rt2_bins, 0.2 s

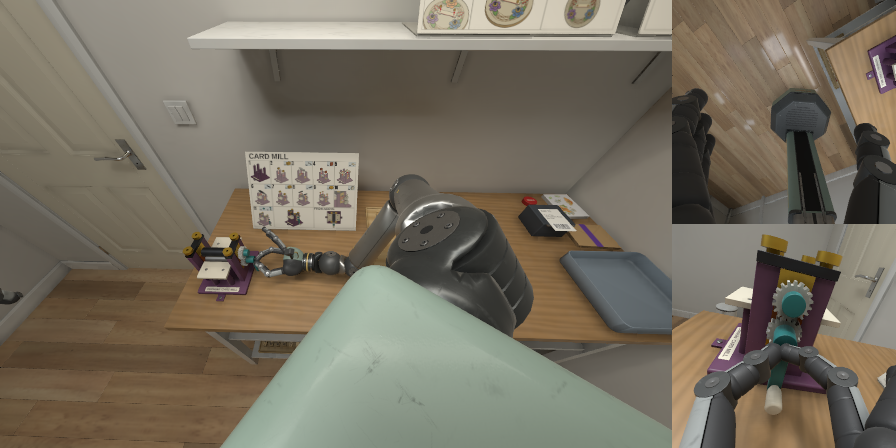R 534 -240 83, 83 55 0, 53 -80 30, 0, tips 0 -10 143, 23 99 132, 0 2 144, -23 99 132. L 593 191 373, 0 0 -100, 0 -100 0, 126, tips 0 76 145, 23 -74 147, 0 -74 147, -23 -74 147. Base. Head -54 48. Camera 97 -67 702, 40 -54 -74, -81 -59 0

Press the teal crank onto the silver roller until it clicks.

0 122 124 128 128 128 128 255 128 138 121 128 126 130 128 116 114 128 125 131 129 128 128 128 128 128 0 128 128 128 128 128 128 128 128 128 128 128 128 128 128 128 128 128
